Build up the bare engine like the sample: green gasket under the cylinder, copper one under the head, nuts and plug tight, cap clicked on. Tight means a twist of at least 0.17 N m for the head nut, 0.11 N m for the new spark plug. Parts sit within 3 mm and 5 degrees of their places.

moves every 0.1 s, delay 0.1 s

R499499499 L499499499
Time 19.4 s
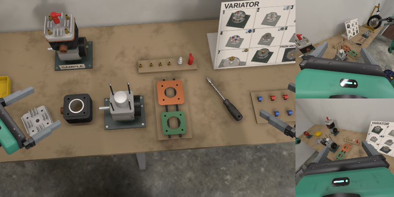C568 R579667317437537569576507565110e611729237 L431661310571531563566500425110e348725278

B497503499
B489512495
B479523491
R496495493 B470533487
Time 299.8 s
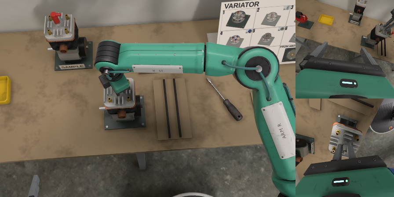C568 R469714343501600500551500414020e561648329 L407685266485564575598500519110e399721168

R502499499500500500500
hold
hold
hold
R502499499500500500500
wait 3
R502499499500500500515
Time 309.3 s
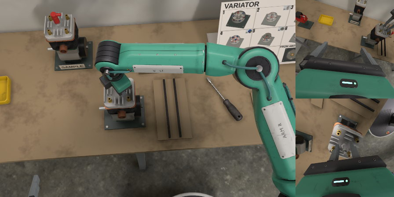C568 R470714343502600500559499420036e561649330 L407685266485564575598500519110e399721168

R501484500
R503475501500499500500
R507470503500497500500
R516476511500493500500
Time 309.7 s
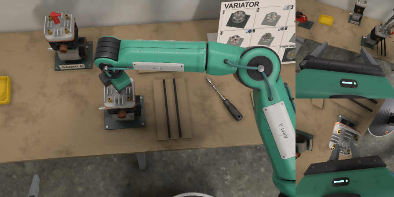C568 R470710343502600500559499420036e562647329 L407685266485564575598500519110e399721168

R527489520500488501500
R535503526500483501500
R537511529500481500500
R537514528500481500500
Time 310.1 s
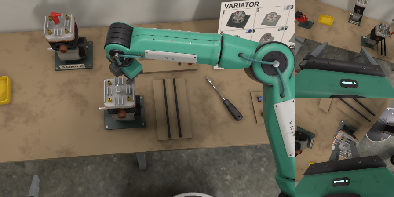C568 R478703349501600500569499428036e571646332 L407685266485564575598500519110e399721168

R536516528500482500500
R536517527500482500500
R537518528500482500500
R536519528500482501500e527513509
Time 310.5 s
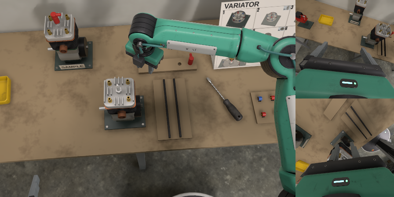C568 R494710362501600500588499452036e584652338 L407685266485564575598500519110e399721168

R536519528500481501500
R535520526501481500500
R536521527501481500500
R535522527500482500500
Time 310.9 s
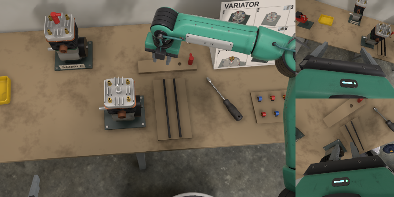C568 R509719374500600500597500477036e596657341 L407685266485564575598500519110e399721168

R534523526500482500500
R534524526500481500500
R533524525500481500500
R533527525500482500500
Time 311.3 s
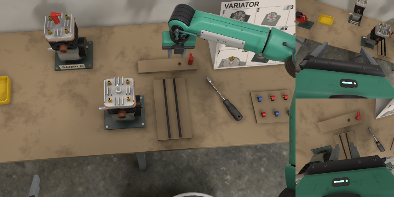C568 R523728385500600500600500504036e606664343 L407685266485564575598500519110e399721168

R532529524500483501500
R530532523500486501500e512517502
R527535520500490500500
R520532515
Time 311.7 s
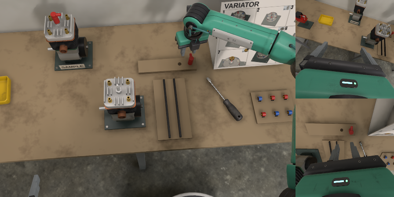C568 R536741395500600499596500528036e613672344 L407685266485564575598500519110e399721168

R513525510501498500500
R507517504
R503511501
R501508499
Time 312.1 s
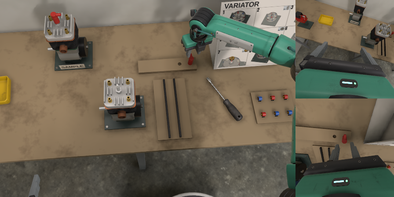C568 R542752400500600500594500533036e615677345 L407685266485564575598500519110e399721168

R500505499
R500503499
hold
R501500499
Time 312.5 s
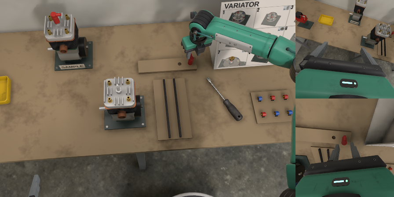C568 R542755400500600500594500533036e615679345 L407685266485564575598500519110e399721168

R501500499
hold
hold
R500500500
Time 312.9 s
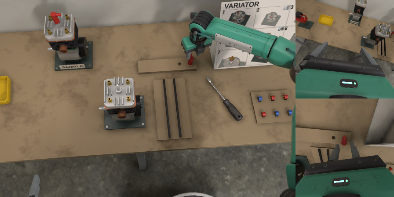C568 R542755400500600500594500533036e615679345 L407685266485564575598500519110e399721168

R499506500500501500500
R499512500500502500500
R499515499500502500500
R500513499
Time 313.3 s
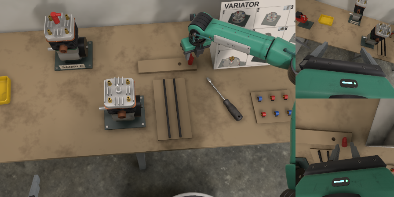C568 R542759400500600500595500531036e614680345 L407685266485564575598500519110e399721168

R500512499
R501512499
R501511499
R501509499
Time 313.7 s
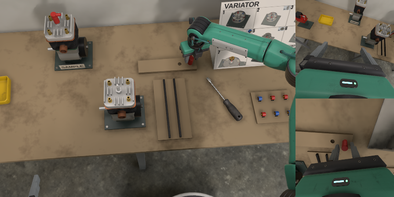C568 R541765400500600500595500531036e613683346 L407685266485564575598500519110e399721168

R500505499
R501502499
hold
R501500499500500500464
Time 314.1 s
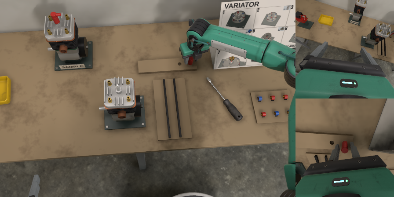C568 R541767400500600500595500531036e613684346 L407685266485564575598500519110e399721168

hold
hold
hold
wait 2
R501488500
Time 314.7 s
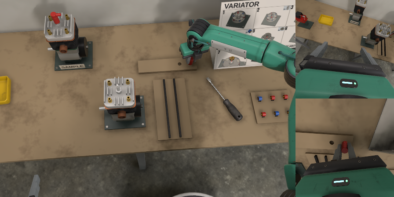C568 R541767400500600500595500531020e613684346 L407685266485564575598500519110e399721168

R500477499500501500500
R495468495500506500500e497484499
R489466489500511500500
R482465484500515500500
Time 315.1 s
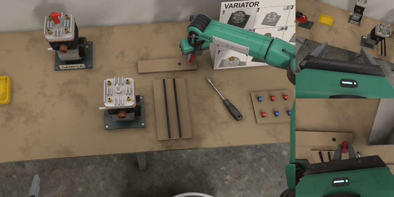C568 R541760399500600500596500528020e614680345 L407685266485564575598501519110e399721168

R478467481500518500500
R475469480500520500500
R474470479499520500500
R474471478499520500500
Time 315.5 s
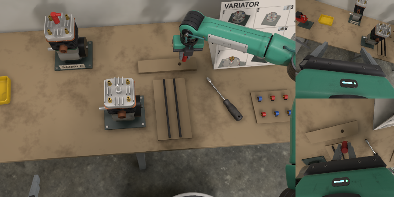C568 R530745391500600500600500500020e611673345 L407685266485564575598500519110e399721168

R474471477500520500500
R474472477500519500500e480482497
R474472478500519500500
R474472478500520500500
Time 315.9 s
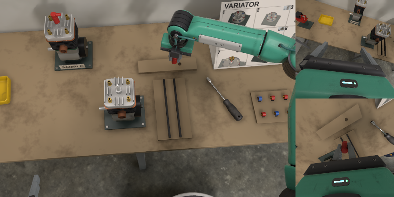C568 R519733383500600500596500472020e604666344 L407685266485564575598501519110e399721168

R473473477499520500500
R473472477499520500500
R473472477500520500500
R473472477500520500500
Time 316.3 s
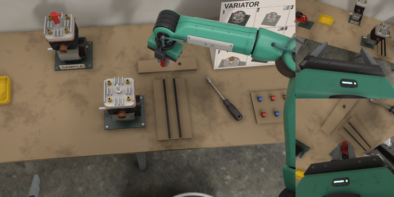C568 R508722374500600500584500445020e596659342 L407685266485564575598500519110e399721168

R473473477500519500500
R473473477500520500500
R474475477500520500500e474483488
R473474477500520500500
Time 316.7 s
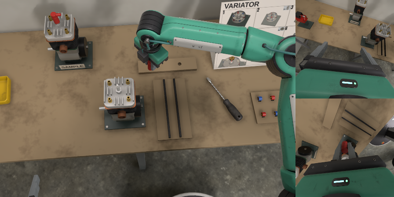C568 R496711364500600500565500424020e587652338 L407685266485564575598500519110e399721168

R473474477500519500500
R471473476500519501500
R471473475500519501500
R469472473500515500500
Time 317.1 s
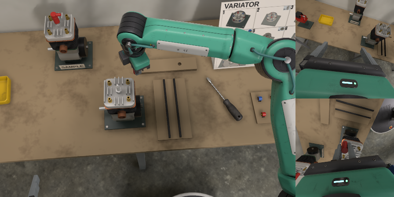C568 R483701355500600500541500409020e576645333 L407685266485564575598500519110e399721168

R468474472500509500500
R473480477500504500500
R482487484500502501500
R492497492
